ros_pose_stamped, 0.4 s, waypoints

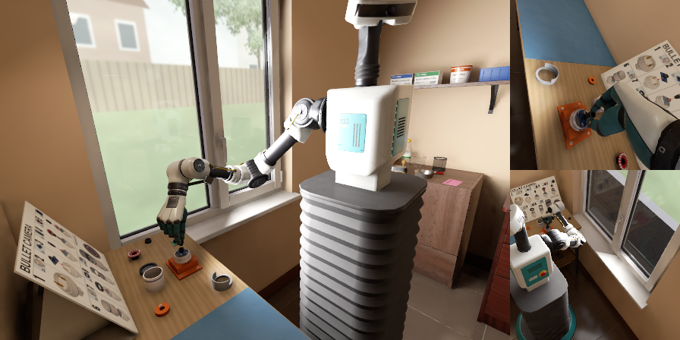R 473 -350 103, 1 0 -100, 74 68 1, 3, tips 16 33 124, 16 58 125, 6 45 63, -10 43 56, -22 42 51. Base. Camera 742 326 520, -64 -72 -28, -74 68 -5
pose: {position: {x: 0.4726, y: -0.3501, z: 0.1029}, orientation: {x: 0.402, y: 0.916, z: 0.002, w: 0.004}}
gripper: {position: 0.0033}
thumb: {thumb_x: 0.0158, thumb_y: 0.0333, thumb_z: 0.1243}
index: {index_x: 0.0162, index_y: 0.0585, index_z: 0.1253}
middle: {middle_x: 0.0065, middle_y: 0.0448, middle_z: 0.0633}
ring: {ring_x: -0.0101, ring_y: 0.0432, ring_z: 0.0556}
little: {little_x: -0.0219, little_y: 0.0415, little_z: 0.0510}
base: {forward: 0.0000, left: 0.0000, turn_left: 0.000}

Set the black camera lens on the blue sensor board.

pose: {position: {x: 0.4733, y: -0.3497, z: 0.1005}, orientation: {x: 0.403, y: 0.915, z: 0.002, w: 0.003}}
gripper: {position: 0.0000}
thumb: {thumb_x: 0.0173, thumb_y: 0.0463, thumb_z: 0.1203}
index: {index_x: 0.0180, index_y: 0.0465, index_z: 0.1212}
middle: {middle_x: 0.0065, middle_y: 0.0448, middle_z: 0.0632}
ring: {ring_x: -0.0102, ring_y: 0.0435, ring_z: 0.0554}
little: {little_x: -0.0212, little_y: 0.0406, little_z: 0.0518}
base: {forward: 0.0004, left: 0.0002, turn_left: 0.000}
